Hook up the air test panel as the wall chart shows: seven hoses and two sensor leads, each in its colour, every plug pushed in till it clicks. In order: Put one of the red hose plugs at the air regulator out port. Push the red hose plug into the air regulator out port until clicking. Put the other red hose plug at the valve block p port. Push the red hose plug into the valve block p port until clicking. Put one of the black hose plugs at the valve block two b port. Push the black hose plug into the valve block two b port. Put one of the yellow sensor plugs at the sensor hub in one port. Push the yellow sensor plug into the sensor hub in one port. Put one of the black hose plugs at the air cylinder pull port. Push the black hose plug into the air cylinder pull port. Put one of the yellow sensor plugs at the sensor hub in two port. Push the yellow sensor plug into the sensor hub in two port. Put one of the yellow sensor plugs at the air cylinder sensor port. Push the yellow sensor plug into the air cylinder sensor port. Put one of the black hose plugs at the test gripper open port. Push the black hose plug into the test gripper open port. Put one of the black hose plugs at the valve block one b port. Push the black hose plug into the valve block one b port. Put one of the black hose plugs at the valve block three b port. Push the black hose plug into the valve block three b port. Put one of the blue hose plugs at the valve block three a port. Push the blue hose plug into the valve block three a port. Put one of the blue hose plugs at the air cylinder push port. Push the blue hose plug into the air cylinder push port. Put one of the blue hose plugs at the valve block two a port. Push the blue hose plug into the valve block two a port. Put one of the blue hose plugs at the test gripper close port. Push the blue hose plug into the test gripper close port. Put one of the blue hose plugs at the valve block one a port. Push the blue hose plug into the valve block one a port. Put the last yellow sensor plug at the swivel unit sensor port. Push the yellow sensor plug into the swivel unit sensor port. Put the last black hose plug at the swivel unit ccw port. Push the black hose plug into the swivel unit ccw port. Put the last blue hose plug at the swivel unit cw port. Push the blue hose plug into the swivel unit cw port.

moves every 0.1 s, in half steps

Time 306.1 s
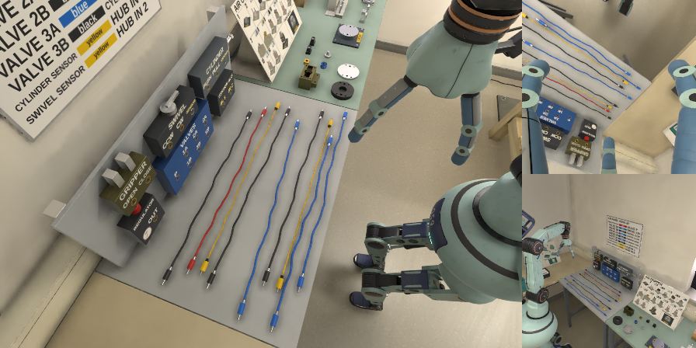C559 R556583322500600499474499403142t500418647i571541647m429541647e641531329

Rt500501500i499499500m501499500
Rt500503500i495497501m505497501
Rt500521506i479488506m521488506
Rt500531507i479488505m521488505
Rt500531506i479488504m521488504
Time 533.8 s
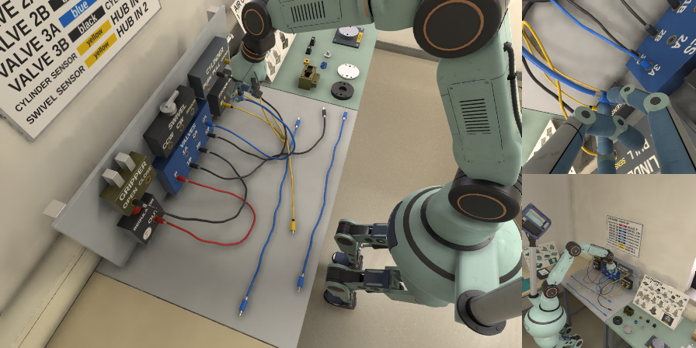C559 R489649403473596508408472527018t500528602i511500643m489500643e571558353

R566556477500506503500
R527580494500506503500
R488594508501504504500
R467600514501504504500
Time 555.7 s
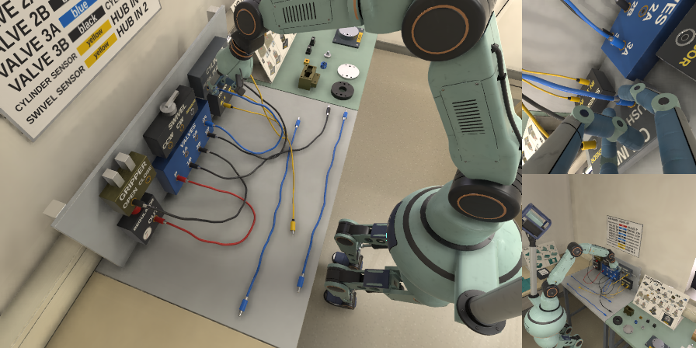C559 R476645408461591514414458531031t500528602i518511647m482511646e568560354

R540444490500508500500
R554442491499516499500
R570454495499526499500
R581474499499534499500
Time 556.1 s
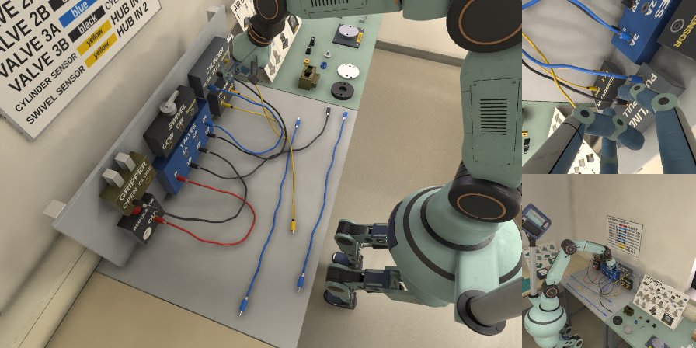C559 R489634407463591519420459543031t500528602i518511647m482511646e578552348

R585498506499536496500
R584516512499538496500
R582530514499538496500
R577538515497536497500
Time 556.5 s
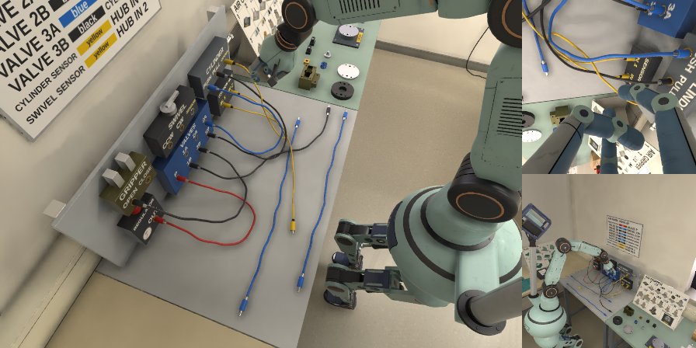C559 R507638409472592527434461564031t500528602i518511647m482511646e587547343

R574544515497536497500
R574546518499536499500
R574546518499536499500
R573546517497536497500
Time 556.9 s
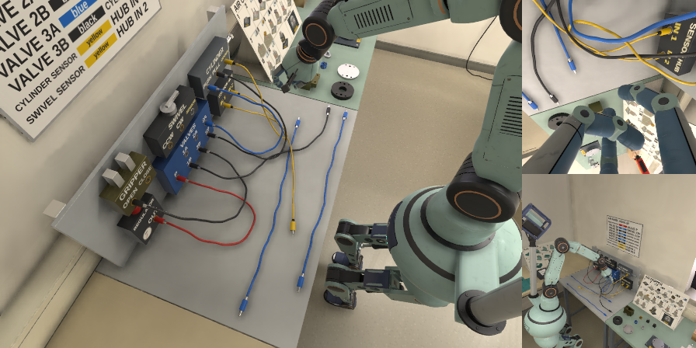C559 R523648413480593532454462580031t500528602i518511647m482511646e590545343

R572546518497538497500
R572548518499538499500
R574548518499536499500
R576546517499536499500
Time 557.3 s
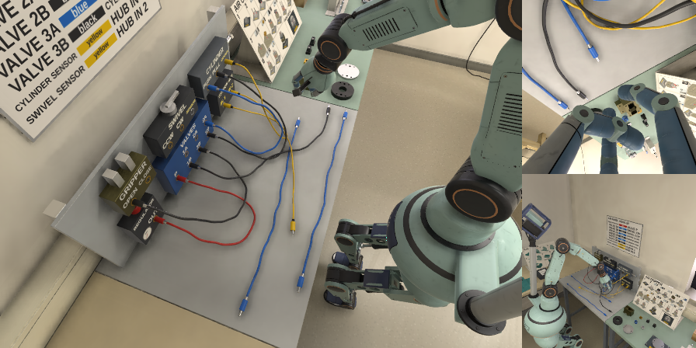C559 R540659418491593534477464591031t500528602i518511647m482511646e590546345

R573546517497536497500
R573548517497536497500
R573548517499536499500
R573548517499538499500
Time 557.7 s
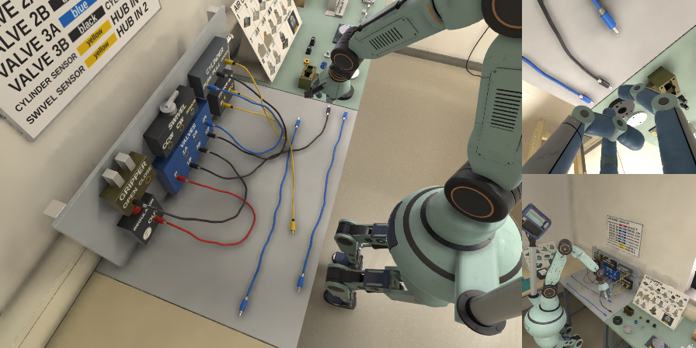C559 R556669421501594534502466594031t500528602i518511647m482511646e589547349

R574548515499538499500
R572548515500536500500
R566544512499532501500
R556538510497528500500
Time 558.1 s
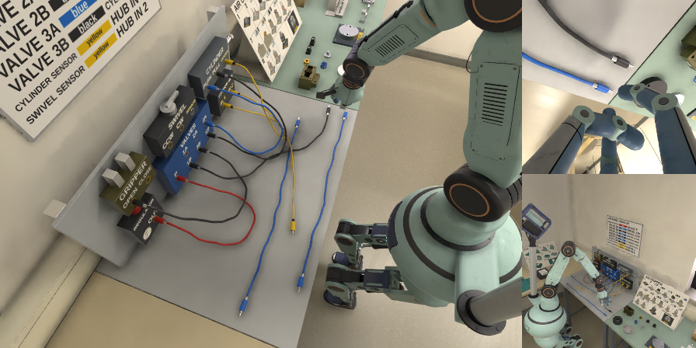C559 R569678424508595532524467591031t500528602i518511647m482511646e588550356

R545530507499516499500
R532522505
R518512502
hold
